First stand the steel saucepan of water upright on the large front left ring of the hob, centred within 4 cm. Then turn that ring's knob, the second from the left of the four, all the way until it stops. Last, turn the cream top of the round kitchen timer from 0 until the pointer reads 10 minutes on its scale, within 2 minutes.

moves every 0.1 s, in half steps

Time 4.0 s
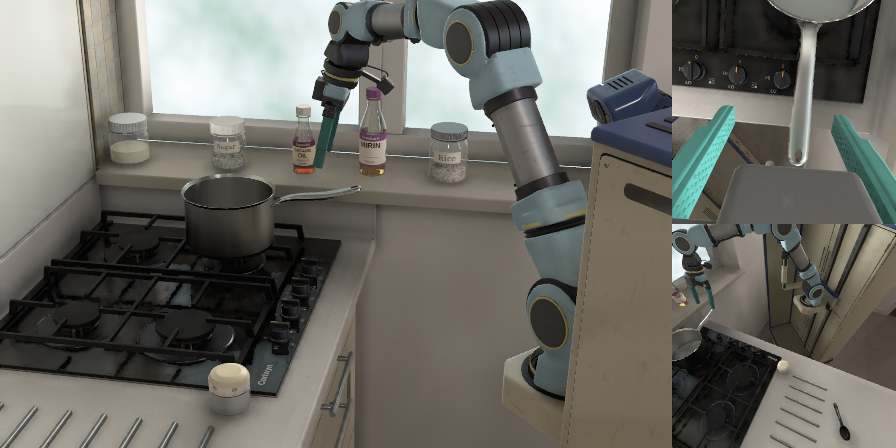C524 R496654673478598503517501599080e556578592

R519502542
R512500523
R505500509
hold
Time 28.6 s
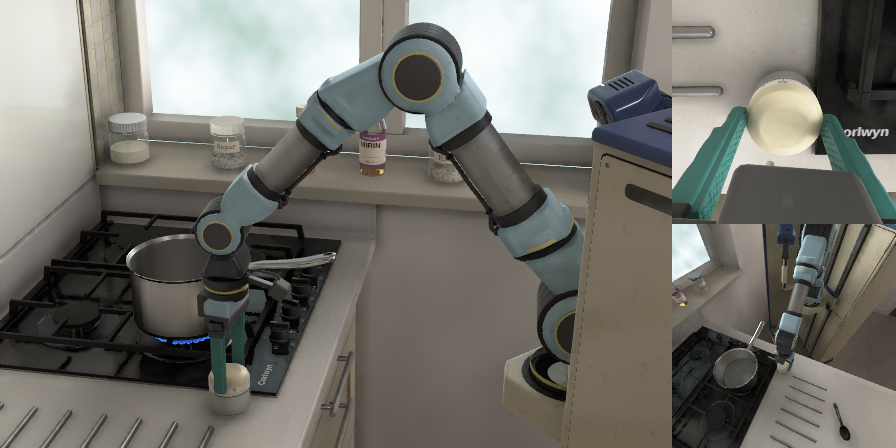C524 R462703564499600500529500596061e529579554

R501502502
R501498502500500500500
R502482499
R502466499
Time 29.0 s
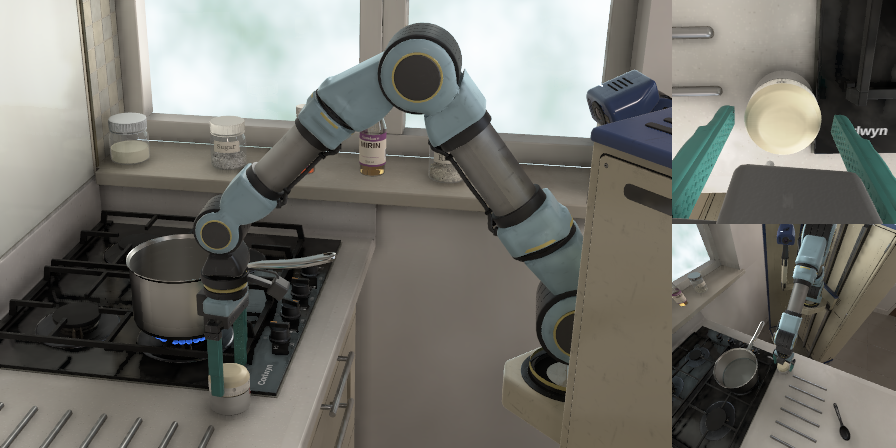C524 R462702564500600500529500596080e530578553

R504444499
R506426498
R516414497
R526414495
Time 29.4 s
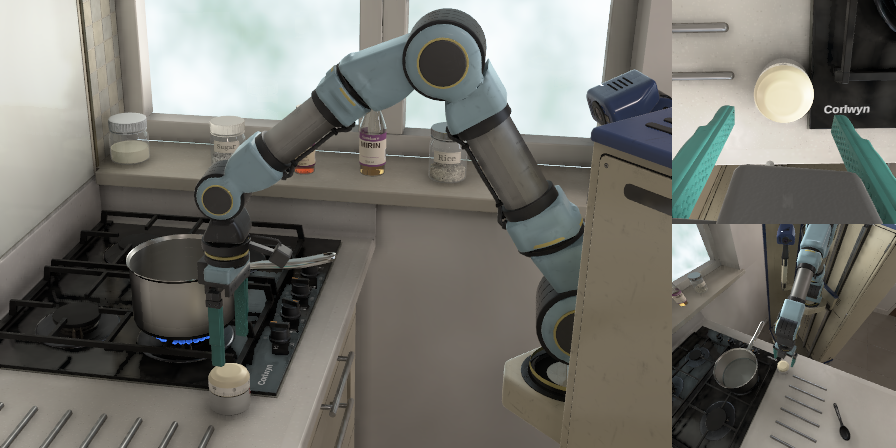C524 R464687563500600500529500596080e538573552

R534424495
R537440496
R532458495
R522472497
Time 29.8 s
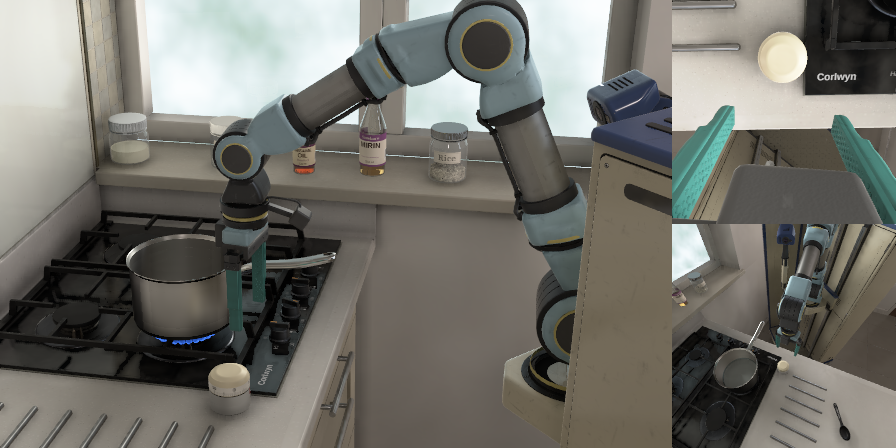C524 R471674562499600500529500596080e550567550

R512486498
hold
hold
hold
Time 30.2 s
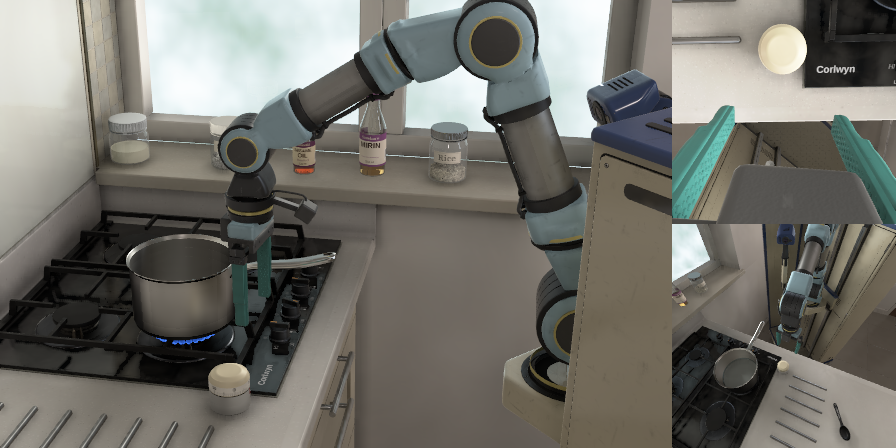C524 R472672562500600500529500596080e552567549

hold
hold
R500500500
hold
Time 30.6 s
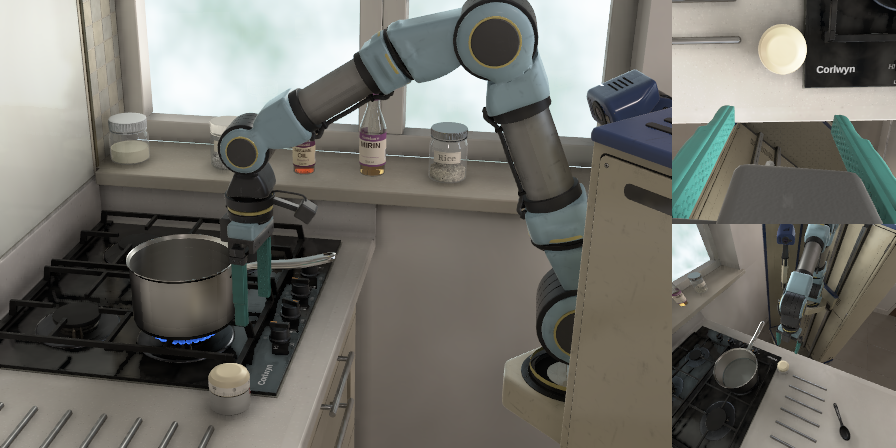C524 R472672562500600500529500596080e552567549

hold
hold
hold
hold
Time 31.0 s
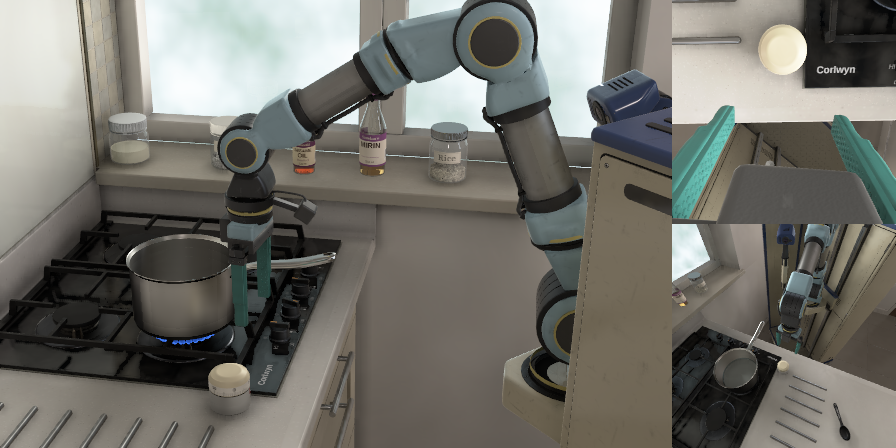C524 R472672562500600500529500596080e552567549

hold
hold
hold
hold
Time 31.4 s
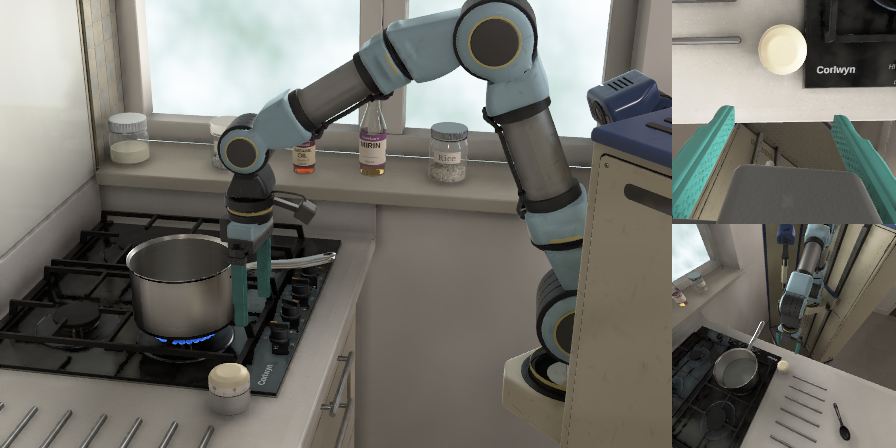C524 R472672562500600500529500596080e552567549

hold
hold
hold
hold
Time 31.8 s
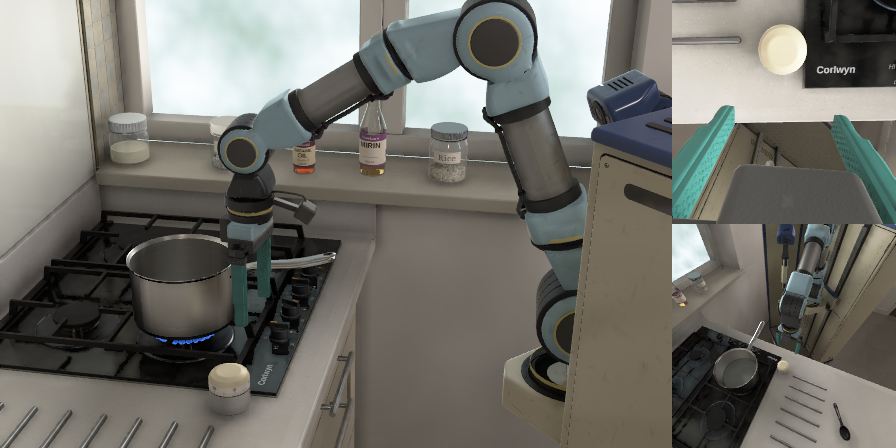C524 R472672562500600500529500596080e552567549

hold
hold
hold
hold
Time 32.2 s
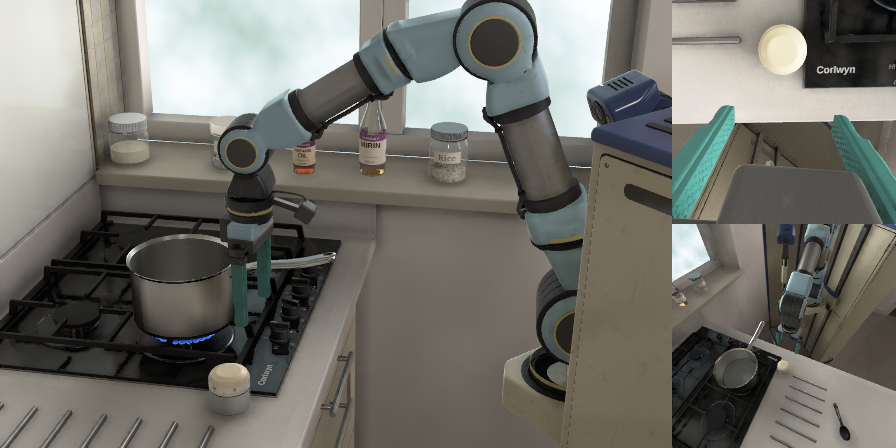C524 R472672562500600500529500596080e552567549

done
